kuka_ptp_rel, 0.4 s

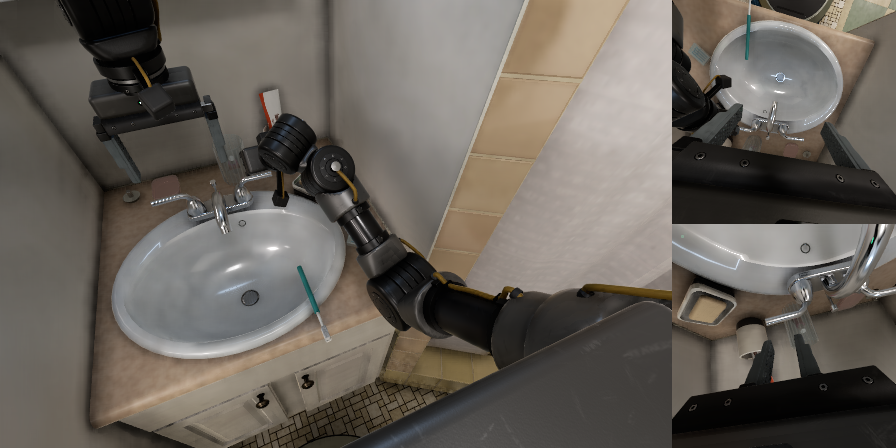R joints 38 -3 -16 93 -24 -83 38, 704 -92 149, 71 14 -69, -12 99 8, 30. L joints 120 1 -105 75 -84 32 162, 552 41 311, 0 0 -100, 0 100 0, 110. Torso joints 725. Head -22 50. Camera 122 -29 616, 60 -24 -77, -37 -93 0

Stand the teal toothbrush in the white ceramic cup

R: PTP_REL {A1 -10.72, A2 2.26, A3 -4.29, A4 18.04, A5 1.02, A6 -8.86, A7 3.58}
L: PTP_REL {A1 0.00, A2 -0.06, A3 -0.02, A4 -0.08, A5 -0.01, A6 0.02, A7 -0.02}
